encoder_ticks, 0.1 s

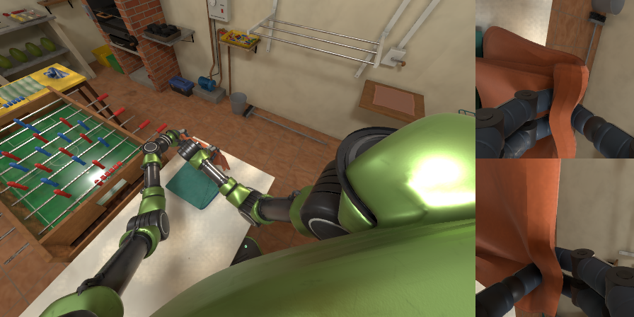R joints -25 17 92 -17 -107 72, 608 -133 256, 47 -69 -55, 37 -41 83, 3, tips 0 -17 142, 12 3 146, -12 2 147. L joints -8 30 61 76 -45 102, 767 -11 246, 38 -53 -76, 49 -58 65, 4, tips 0 17 144, 12 -4 147, -12 -3 146. Torso joints 776. Base. Head -26 57. Camera 112 -17 968, 48 -24 -85, -43 -90 1
1764,2238,3093,1849,831,2869,3,0,-17,142,12,3,146,-12,2,147,1953,2386,2739,2916,1539,3209,4,0,17,144,12,-4,147,-12,-3,146,776,0,0,2048,1755,2700

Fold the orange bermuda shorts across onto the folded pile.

1758,2233,3088,1858,838,2881,0,0,9,129,12,-20,132,-12,-22,131,1959,2377,2740,2922,1535,3197,0,0,-13,128,12,21,132,-12,20,132,776,0,0,2048,1755,2700
